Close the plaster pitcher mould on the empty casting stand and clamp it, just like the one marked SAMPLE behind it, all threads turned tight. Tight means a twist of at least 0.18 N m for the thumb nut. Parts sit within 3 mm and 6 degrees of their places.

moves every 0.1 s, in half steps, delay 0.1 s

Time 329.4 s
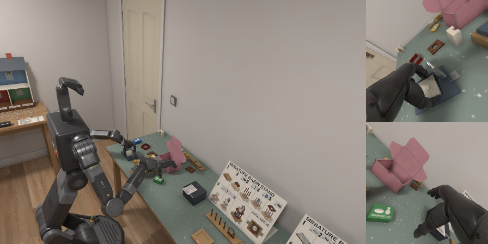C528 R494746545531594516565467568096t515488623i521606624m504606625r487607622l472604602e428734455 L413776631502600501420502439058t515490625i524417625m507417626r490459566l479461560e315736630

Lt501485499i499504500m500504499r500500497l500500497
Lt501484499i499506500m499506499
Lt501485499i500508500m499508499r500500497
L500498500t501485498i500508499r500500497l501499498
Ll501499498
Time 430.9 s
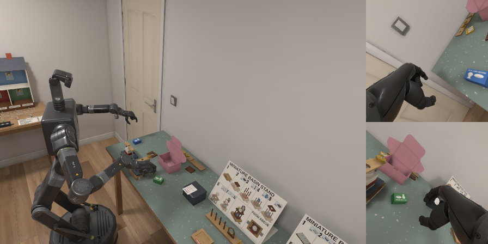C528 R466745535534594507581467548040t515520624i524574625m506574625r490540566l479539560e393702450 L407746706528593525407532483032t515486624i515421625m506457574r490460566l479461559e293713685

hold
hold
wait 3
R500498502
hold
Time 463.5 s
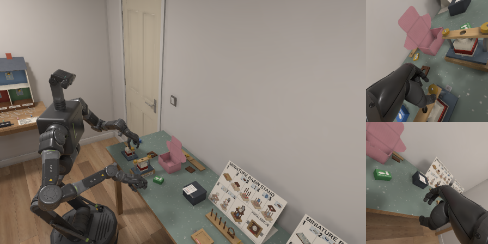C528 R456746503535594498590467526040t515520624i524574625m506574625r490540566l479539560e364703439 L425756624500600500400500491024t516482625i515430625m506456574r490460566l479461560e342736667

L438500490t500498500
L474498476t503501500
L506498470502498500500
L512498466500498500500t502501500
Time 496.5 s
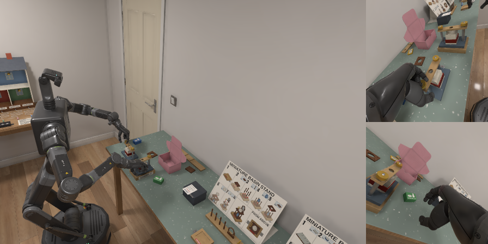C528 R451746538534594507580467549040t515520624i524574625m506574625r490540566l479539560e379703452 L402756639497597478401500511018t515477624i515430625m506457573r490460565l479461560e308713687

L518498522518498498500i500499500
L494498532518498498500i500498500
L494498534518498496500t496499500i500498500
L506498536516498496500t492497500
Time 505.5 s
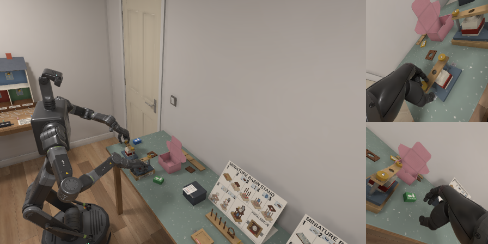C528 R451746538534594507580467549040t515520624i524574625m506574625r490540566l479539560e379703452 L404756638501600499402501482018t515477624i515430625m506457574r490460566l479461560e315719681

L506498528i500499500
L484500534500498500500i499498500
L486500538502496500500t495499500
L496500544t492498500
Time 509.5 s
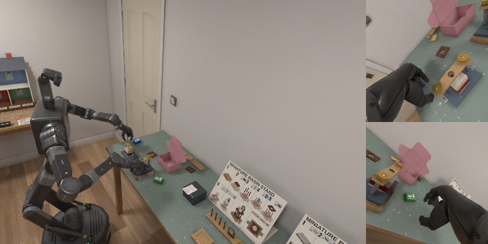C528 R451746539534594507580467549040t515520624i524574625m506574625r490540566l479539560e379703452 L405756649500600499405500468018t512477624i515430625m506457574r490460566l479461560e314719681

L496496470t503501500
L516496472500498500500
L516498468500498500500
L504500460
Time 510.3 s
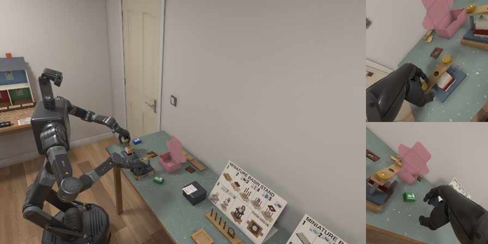C528 R451746538534594507580467549040t515520624i524574625m506574625r490540566l479539560e379703452 L405756638500600500406500466018t515476624i515430625m506457574r490460566l479461560e319722677

L500498530500498500500i499499500
L480498532
L480500534500496500500
L488500544t491501500
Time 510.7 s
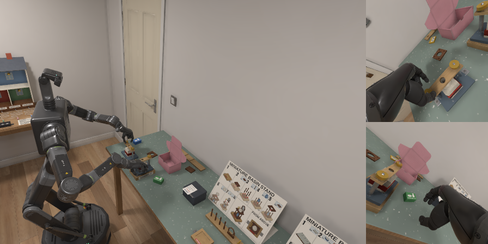C528 R451746538534594507581467549040t515520624i524574625m506574625r490540566l479539560e379703452 L409756642500600499407500464018t522476624i515430625m506457574r490460566l479461560e320721677

L494500544t490500500
L488500518t486498500
L480502486t484492500
L484500474t486489498e502504496
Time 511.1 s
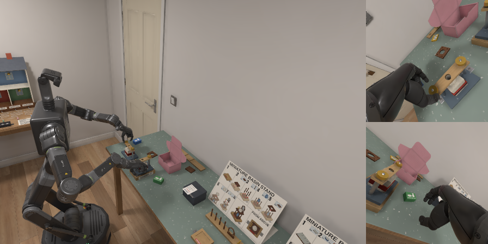C528 R451746538534594507580467549040t515520624i524574625m506574625r490540566l479539560e379704452 L407756647500600499407500462026t521484625i515430625m506457574r490460566l479461560e317720679

L492500484t496495499e504500500
Lt502499500
Lt505502501
L498498500t504502500
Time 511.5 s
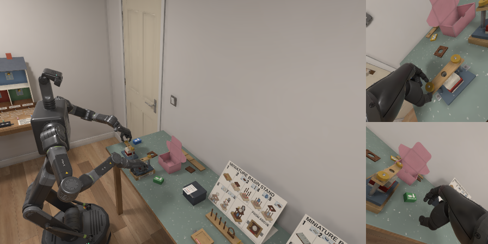C528 R451746539534594507580467549040t515520624i524574625m506574625r490540566l479539560e379704452 L405757644500600500407500463016t511475624i515430625m506457574r490460566l479461560e317721679

Lt502495500i500504500
Lt501488500i501510501
Lt501489500i501511500
Lt501495498i501505498
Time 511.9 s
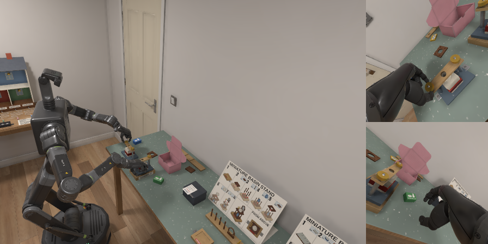C528 R451746539534594507580467549040t515520624i524574625m506574625r490540566l479539560e379703452 L405757643500600500407500463012t515473625i515434626m506457574r490460566l479461560e317721679

Lt502484494i502515494m500500497r500499498l500500498
Lt503473489i504525489r500500497
Lt504471488i505526488m500500497l501500497
Lt504469487i505529487m500500497r500500497
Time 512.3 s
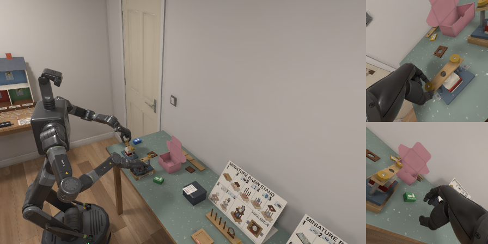C528 R451746539534594507580467549040t515520624i524574625m506574625r490540566l479539560e379703452 L405757643500600500407500463009t515471624i515436625m506456572r490459564l479460558e317721679

Lt504469487m500500497r500500497l501500498
Lm500500497l500500498
Lm500500497r500500497l500500498
Lt501484495i500515495m500500499r500500499l500500499
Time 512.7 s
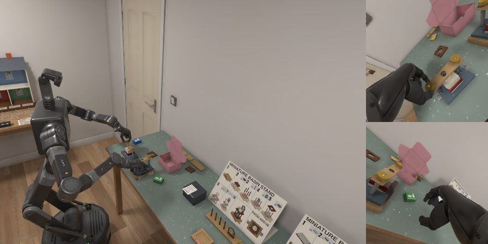C528 R451746539534594507580467549040t515520624i524574625m506574625r490540566l479539560e379703452 L405757644500600500407500463008t515470624i518437625m506456568r491460561l479460555e317721679

Lt499500500i499500500m500500502r500500501l500500501
Lt500501500i500499500
Lt500501500i501499500
Lt500501500i500498500
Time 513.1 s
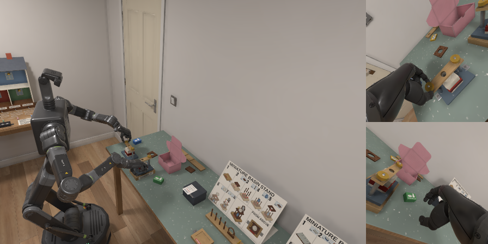C528 R451746539534594507580467549040t515520624i524574625m506574625r490540566l479539560e379703452 L405757643500600500407500463012t515473624i517435625m506456569r491460561l479460556e317721679

Lt500502500i500498500
hold
Li500501500
L498498500500474500500t500502500i499500500m500500501r500500502l500500501
L498500502500430500500i499499500m500500503l500500502
L498500500500422500500t501501500i499498500m500500504r499499503
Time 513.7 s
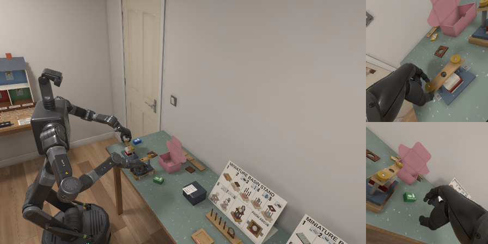C528 R451746539534594507580467549040t515520624i524574625m506574625r490540566l479539560e379703452 L405756644500600499410500457015t514475624i517434625m506456569r491460561l479460556e318722678

L498498498500454500500i499498500m500500502r499500502l500500502
L498498500m500500502r500500502
L498500502502498500500i499499500r500500502l500500501
Ll500500501
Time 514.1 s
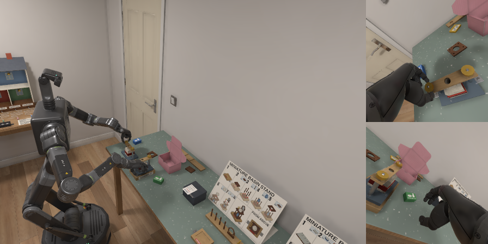C528 R451746538534594507580467549040t515520624i524574625m506574625r490540566l479539560e379703452 L405756643500600499430500429017t515476624i516431625m506456573r490460564l478460558e324726671

L498498502m500500501
Lt500495500i500505500
Lt500489500i501511500
Lt500496499i500504499
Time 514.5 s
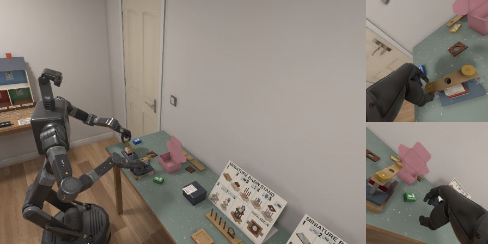C528 R451746539534594507580467549040t515520624i524574625m506574625r490540566l479539560e379703452 L405756643500600500430500429016t515475624i515431625m506457574r490460566l478460559e324726670

Lt501487496i501510496m500500498r500500498l501500498
Lt502476491i503521491m500500497r500500497
Lt503470488i505527488l501500497
L498498502500508500500i505526489m500500497r500500497
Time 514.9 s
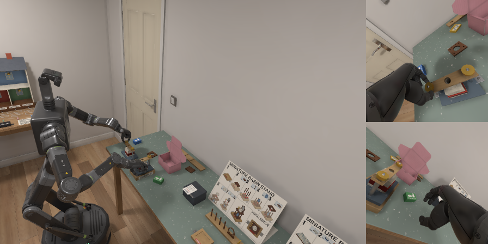C528 R451746538534594507580467549040t515520624i524574625m506574625r490540566l479539560e379703452 L405757643500600500430500429011t516472624i515436624m506456573r490460564l479460558e324727670

L498498502500524500500t502469488i505528488m500500497r500500497l501500498
L498498504500538500500t501470488m500500497l500500498
L498498504500542498500m500500497r500500497l500500498e472476536
L500498504498542498500m500500497l500500498
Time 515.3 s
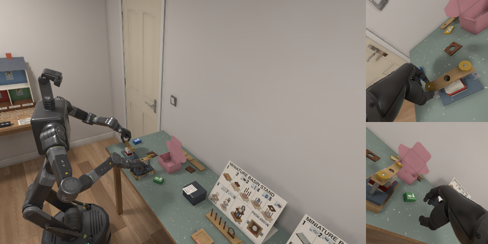C528 R451746538534594507580467549040t515520624i524574625m506574625r490540566l479539560e379703452 L405757644500600500421500439010t518471624i516436624m507456569r490460561l479460555e321725673

L500498500498544500500
L502496498498542500500m500500497r500499498l500499498
L502496496500540498500
L502498494500536498500
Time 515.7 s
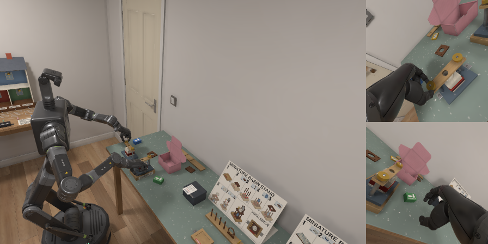C528 R451746539534594507580467549040t515520624i524574625m506574625r490540566l479539560e379703452 L404757645500600500406500465008t517470624i517437624m507456566r490460559l479460553e316720680

L500498496500532500500m500499498r500499498l500499499
L500498498498528500500
L500498500498526500500
L500498500500524498500t499470488r499498499
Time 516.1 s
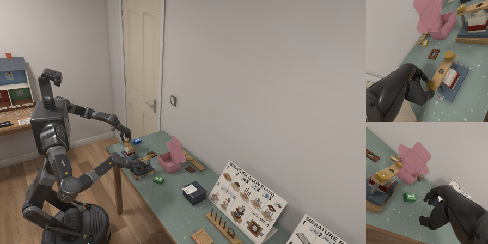C528 R451746539534594507580467549040t515520624i524574625m506574625r490540566l479539560e379703452 L405757644500600500401500487009t518471624i517437624m507455563r490458556l478459552e313717683

L500498498500524498500
L500498498500524500500
L500498498500524500500
L500498498500520500500t496470488
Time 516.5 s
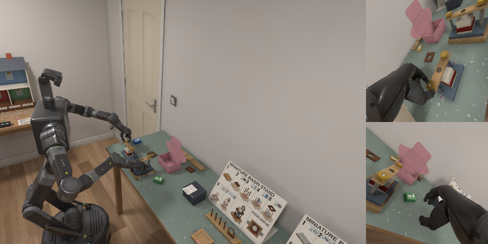C528 R451746539534594507580467549040t515520624i524574625m506574625r490540566l479539560e379703452 L405756644500600500400500503009t521471624i517437624m507455563r490457556l478458551e312715685

L500498498498514500500
L500498496498510500500t495470488
L498498492498510500500t503474489
L496498492500508500500
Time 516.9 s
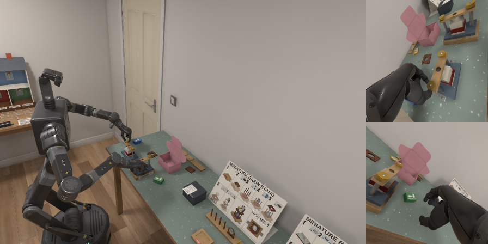C528 R451746539534594507580467549040t515520624i524574625m506574625r490540566l479539560e379703452 L405757645500600500401500513005t513467623i517438624m507455563r490457556l478458551e312713686

L496498492500508500500
L498498492500512500500
L498498492500518500500t505475489
L494498488498518502500t509479491i504526488
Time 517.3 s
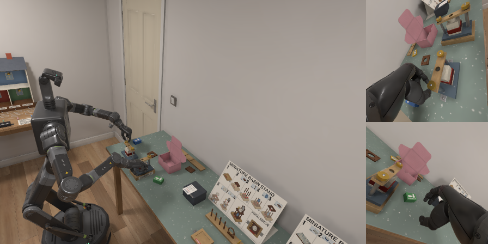C528 R451746539534594507580467549040t515520624i524574625m506574625r490540566l479539560e379703452 L406757646501600500402501519000t509460620i517440624m507455563r490457556l478458551e312712686

Lt509485494
Lt506493498i504523489
L486498492t507492498
Lt506494498i504523490
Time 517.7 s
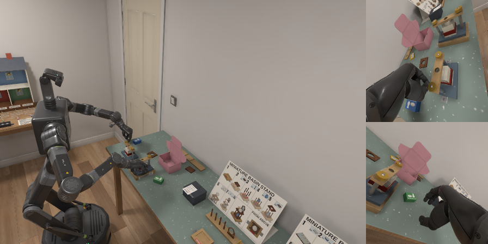C528 R451746539534594507581467549040t515520624i524574625m506574625r490540566l479539560e379703452 L407756645501600500404501527000t511447616i516444623m507455563r490457556l478458551e312711687

L496498498500500500500t506495499i504522490
Lt507495498i505524489
Lt506493498
L494498498i504523489
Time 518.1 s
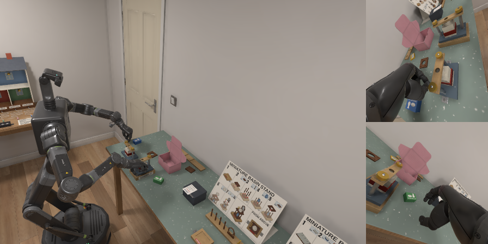C528 R451746539534594507580467549040t515520624i524574625m506574625r490540566l479539560e379703452 L407756645502600500404502527000t510447617i516444624m507455563r490457556l478458551e312711687

hold
Lt507492497
L498498500500500500500i505524489
Lt507492496i505523490
Lt507492495i505522490
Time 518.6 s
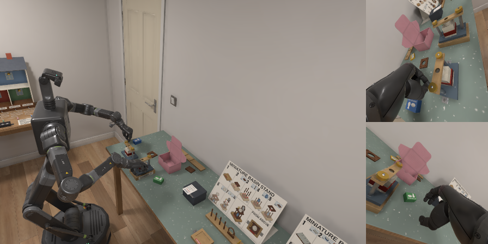C528 R451746539534594507580467549040t515520624i524574625m506574625r490540566l479539560e379703452 L407756645502600500404502527000t510448618i516445624m507455563r490457556l478458551e313711687

hold
Li506521490
Lt506497497i505515493m500500501r500501501
Lt504513502i502499500m500502504r500501502l500500503
Lt501528505i499483503m500501506r500502505l501502506
Lt500531506i494479503m500502508r500502509l500502504
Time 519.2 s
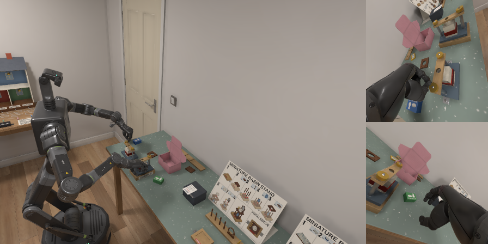C528 R451746539534594507580467549040t515520624i524574625m506574625r490540566l479539560e379703452 L408756646502600500404502527000t513450617i524446625m507456564r490458557l478459552e313711687

Lt503530506i497482502m500500506l500501503
Lt506524505i498493500m500499506l500500502
Lt504510502i498500499r500500502
Lt500498501l501500502
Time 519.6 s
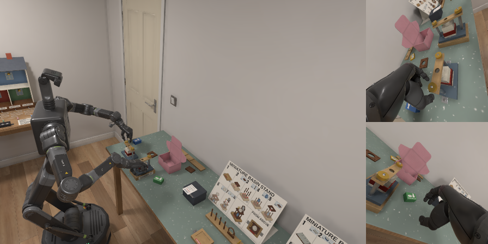C528 R451746539534594507580467549040t515520624i524574625m506574625r490540566l479539560e379703452 L407756645502600500404502527026t514483623i517425627m507457572r490460565l478460557e313711687

Lt499494500i499502499
Lt499493500
Ll500501501
hold
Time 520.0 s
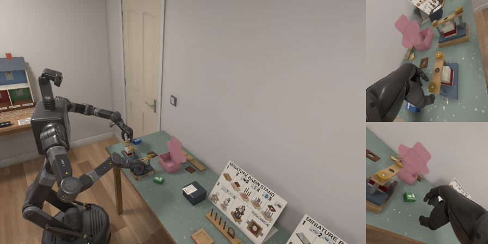C528 R451746539534594507580467549040t515520624i524574625m506574625r490540566l479539560e379703452 L407756645501600500404501527024t515481624i515428626m507456575r490460566l479460559e313712686

Lt500498500i499501499
Lt500499500
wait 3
L496498500500500502500
hold
hold
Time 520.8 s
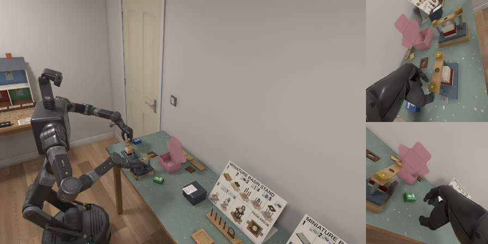C528 R451746539534594507580467549040t515520624i524574625m506574625r490540566l479539560e379703452 L407756645501600500404501527020t515478624i515429625m507456575r490460566l478461560e313711687

L492486496
L486476494
L488478496
hold
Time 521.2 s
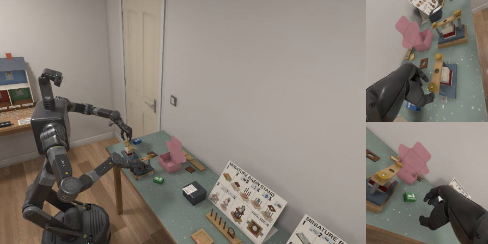C528 R451746539534594507580467549040t515520624i524574625m506574625r490540566l479539560e379703452 L405753644501600500404501527020t515478624i515429625m507456575r490460566l478461560e312711687

hold
hold
L498500500500494500500
L498500498500486500500
L498500496498478500500
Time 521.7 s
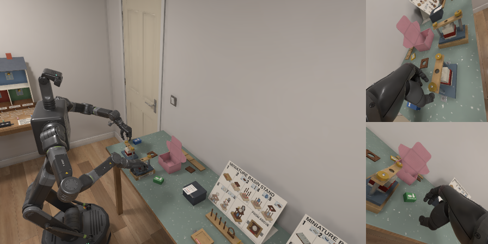C528 R451746539534594507580467549040t515520624i524574625m506574625r490540566l479539560e379703452 L405753644500600500403500524020t515478624i515429625m507456575r490460566l478461560e312710687

L500498496500474500500
L498500496500472502500
L498502498500476502500
L498512498500484500500
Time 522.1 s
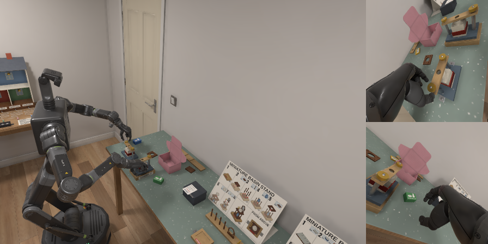C528 R451746539534594507580467549040t515520624i524574625m506574625r490540566l479539560e379703452 L405753643500600499400500506020t515478624i515429625m507456575r490460566l478461560e313713686

L498520500
L498516500
hold
hold
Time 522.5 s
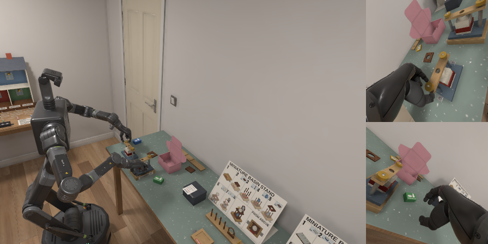C528 R451746539534594507580467549040t515520624i524574625m506574625r490540566l479539560e379703452 L405756643500600500400500501020t515478624i515429625m507456575r490460566l478461560e313715684

Lt500498500i500502500
Lt500493500i500508500
Lt500489500i501511500
Lt500489500i501510500
Lt500496499i501505498m499500499r500500499
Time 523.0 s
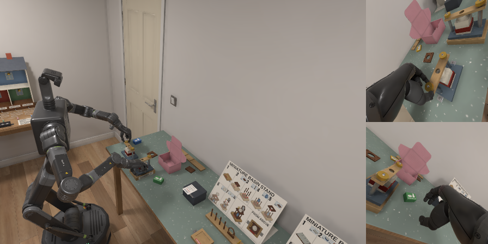C528 R451746539534594507580467549040t515520624i524574625m506574625r490540566l479539560e379703452 L405756643500600500400500501012t515472625i515435626m507456575r490460566l478461560e313715684

L498500500t502484494i503517493m500500497r500500497l501499498
Lt503473489i505528488
Lt503471488i505529487m500500497r500500497l501499497
Lt502470488i505530487m500500497r500500497
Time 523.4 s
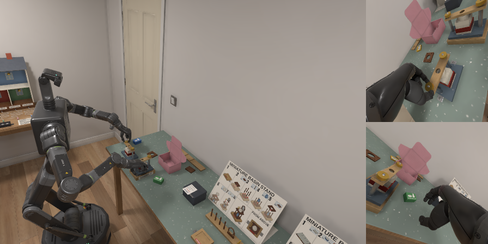C528 R451746539534594507580467549040t515520624i524574625m506574625r490540566l479539560e379703452 L405756644500600500400500501010t517471624i517436625m507456572r490460564l479460558e313715684

Lm500500497l501500498
Lm500500497r500500497l500500498
Lm500500497l500500498
hold
Lt501477492i504523491m500500498r500500498l500500499
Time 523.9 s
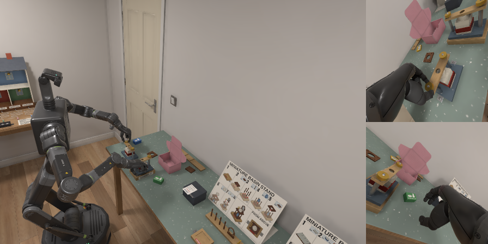C528 R451746539534594507580467549040t515520624i524574625m506574625r490540566l479539560e379703452 L405756643500600500400500501010t516471624i515436625m507456567r490460560l479460554e313715684

Lt500492498i501508498m500500501r500499500
Lt500501500i500499500r500500501l500500501
Lt500501500i500499500
Lt500502500i500499500
Lt500502500i500499500
Li500498500
hold
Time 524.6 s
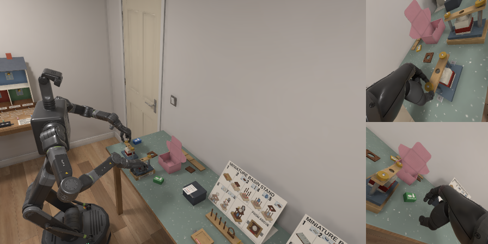C528 R451746539534594507580467549040t515520624i524574625m506574625r490540566l479539560e379703452 L405756643500600500400500501015t516474624i515433625m507456568r490460560l478460555e313715684

L498498502500492500500
L498498502500454500500t500501500m500500502r500500502l500500502
L498498500500420500500m500501504r500499503l501501503
L500498498500434500500t499501500r500499503l501501504
L500498500m500501503r500500502
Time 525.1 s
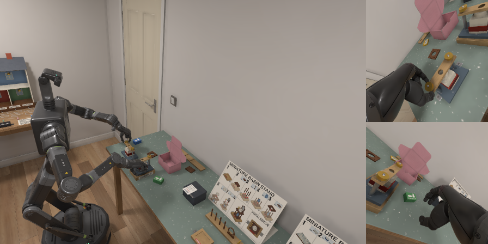C528 R451746539534594507580467549040t515520624i524574625m506574625r490540566l479539560e379703452 L405756643500600499404500473016t516475624i515431625m507456570r490460562l478460557e315720680

L500498502502494500500m500500502r500500502
Lm499500502r500500502
L498498502t500495500i500505500r500500502
Lt500490500i501510500
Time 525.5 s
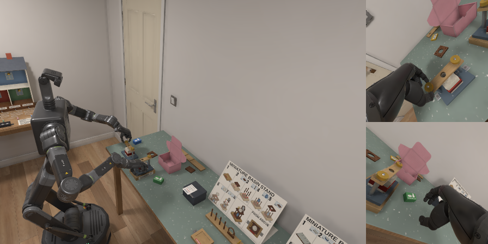C528 R451746539534594507580467549040t515520624i524574625m506574625r490540566l479539560e379703452 L405756643500600500408500461016t515475624i515431625m507457573r490459565l479461559e317722678

Lt501493499i501507499r499500500
Lt502483495i503516494m500499498r500500497l500499498
Lt503472489i504526488m501500497l501500497
Lt503470487i504528487r500500497l501500497
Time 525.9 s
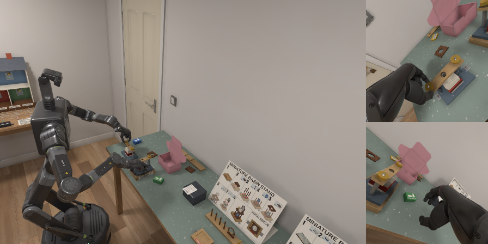C528 R451746539534594507580467549040t515520624i524574625m506574625r490540566l479539560e379703452 L405756643500600500408500461009t515471624i516436625m506456573r490460564l479461558e317722678

L498498500500508500500t504469487i506529487m500500497r500500497l501500498
L498498502500524500500m500500497r500500497l500500498
L498498502498538500500m500500497r500500497l500500498
L498498504500542500500m500500497r500500497l500500498e482470528
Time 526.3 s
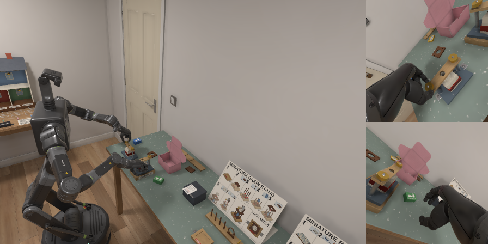C528 R451746539534594507580467549040t515520624i524574625m506574625r490540566l479539560e379703452 L405756643500600500404500471008t516470624i515436625m507457569r490460561l479461555e316721679

L498498504500542500500
L500498502498542500500t499470487m500500497r500499497l500499498
L500498502498540498500
L500498500498538498500t495471488m500500497
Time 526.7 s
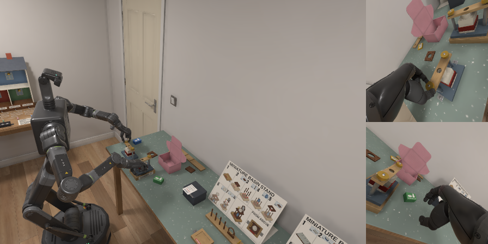C528 R451746539534594507580467549040t515520624i524574625m506574625r490540566l479539560e379703452 L405756644499600500400499500008t523469624i515437625m507457566r490459558l479460553e313715684

L500498498500534500500t492471488m500499498r499499499l500499499
L500498496500532500500
L500498494498526500500t489472488i506530487m500499499r500499499l500499499
L500498498500492500500
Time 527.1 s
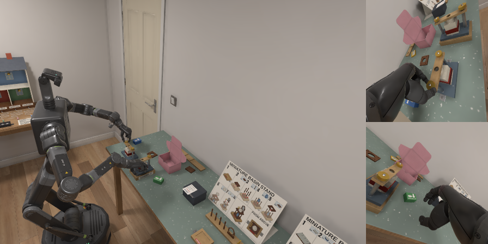C528 R451746539534594507580467549040t515520624i524574625m506574625r490540566l479539560e379703452 L405756645500600501403500522008t526469623i515436625m507456563r490458557l478459552e312712686

Lt486472488i506530486r500498499
hold
hold
Lt487471488i506531486
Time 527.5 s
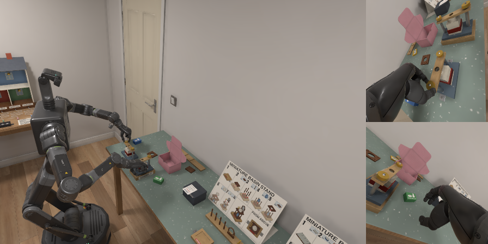C528 R451746539534594507580467549040t515520624i524574625m506574625r490540566l479539560e379703452 L405756645500600501401500516008t524469624i515436625m507455563r490457556l478459551e312712686

Lt496483495i504520493
Lt498497499i500503499
Lt500501500i500499500
Lt499501500i500498500
Lt499501500i500498500
Lt499501500i500497500
